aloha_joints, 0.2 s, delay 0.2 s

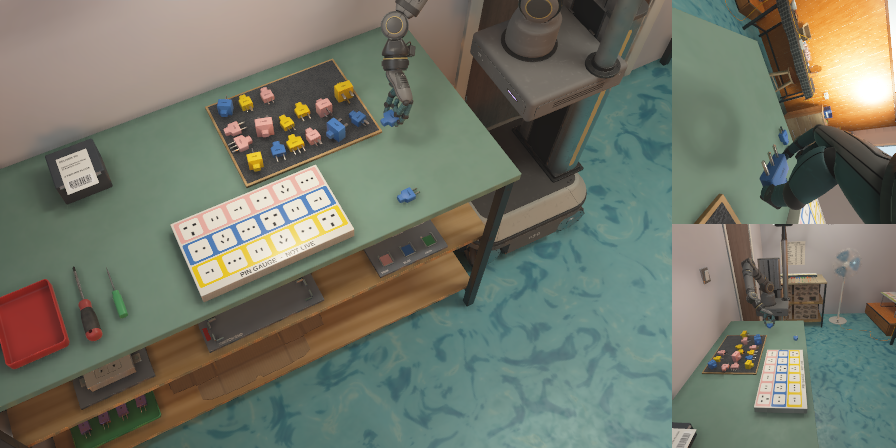R joints 45 35 47 107 32 36 -132, 516 79 86, 42 6 -91, -6 100 5, 22, tips 13 15 105, 13 62 105, 6 38 53. Torso joints 484. Base. Camera 1089 1043 1415, -20 -48 -85, -90 43 -3
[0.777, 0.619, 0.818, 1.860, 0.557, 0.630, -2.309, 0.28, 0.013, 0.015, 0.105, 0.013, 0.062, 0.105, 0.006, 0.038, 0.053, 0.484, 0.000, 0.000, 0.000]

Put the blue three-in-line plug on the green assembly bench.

[0.525, 0.674, 0.908, 1.866, 0.457, 0.592, -2.344, 0.09, 0.014, 0.029, 0.102, 0.015, 0.049, 0.103, 0.006, 0.038, 0.053, 0.484, 0.000, 0.000, 0.000]
